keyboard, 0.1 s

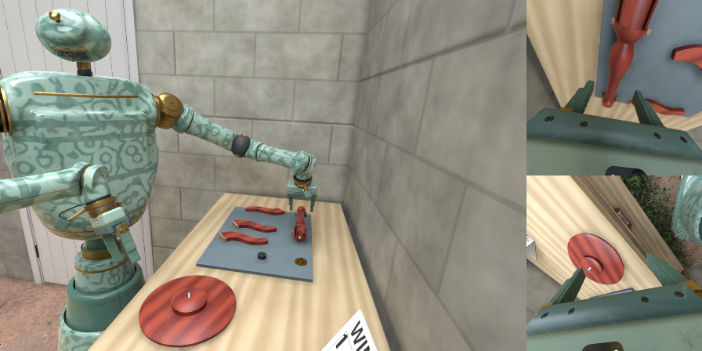R -325 393 589, 40 90 -16, -69 41 60, 110. L 170 410 997, 9 94 33, -99 4 16, 70. Base. Camera 505, 1 27 96, 100 -4 0

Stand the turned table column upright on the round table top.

R> a1 L> f6 w2
